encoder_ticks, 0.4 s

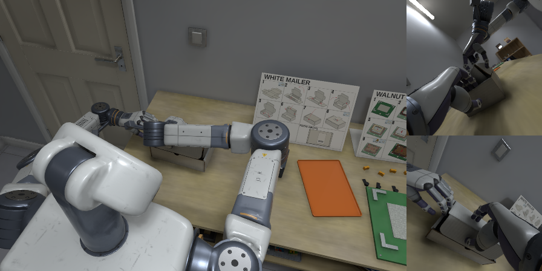R joints 91 10 -99 103 41 -91 102, 552 54 107, 21 -2 -98, 97 -9 22, 50, tips 15 15 124, 23 80 125, 6 80 125, -10 41 62, -21 39 56. L joints 50 35 -48 55 144 -83 -96, 585 153 58, -4 -78 -63, 4 63 -78, 30, tips 15 -24 124, 21 -69 125, 4 -69 125, -13 -70 122, -27 -72 109. Torso joints 538. Base. Camera -141 -211 894, 67 15 -72, 24 -97 2
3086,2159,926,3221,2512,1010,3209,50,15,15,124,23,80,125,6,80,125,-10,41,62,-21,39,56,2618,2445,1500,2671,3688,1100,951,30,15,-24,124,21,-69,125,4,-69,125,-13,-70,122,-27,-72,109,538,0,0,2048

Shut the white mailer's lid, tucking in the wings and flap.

3067,2146,879,3241,2419,991,3264,36,15,19,124,23,79,125,6,80,125,-10,41,61,-21,39,56,2621,2437,1492,2652,3678,1099,948,15,15,-24,125,20,-60,123,4,-62,123,-13,-70,122,-27,-72,109,537,0,0,2048
